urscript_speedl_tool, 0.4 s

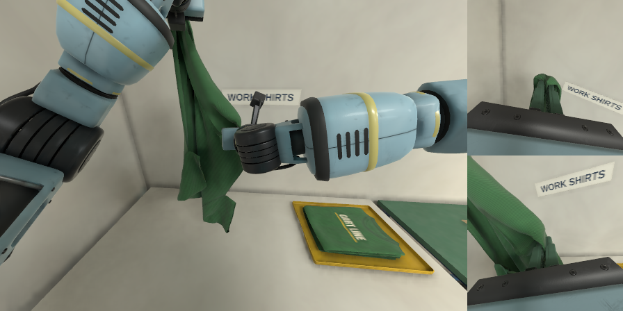R 17 126 451, -12 15 98, 99 -1 12, 4. L -142 -149 499, -26 8 96, 96 0 26, 6. Base. Head 3 24. Camera 676, 0 41 91, 100 0 0

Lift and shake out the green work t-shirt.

speedl(in_tool([0.102, 0.118, -0.038, 0.06, 0.03, -0.01]), a=5) # right
rq_move(255) # right
speedl(in_tool([-0.026, -0.046, 0.003, -0.42, -0.02, 0.04]), a=5) # left
rq_move(238) # left
set_base([0.000, 0.000, 0.000])
set_head([0.00, 0.00])
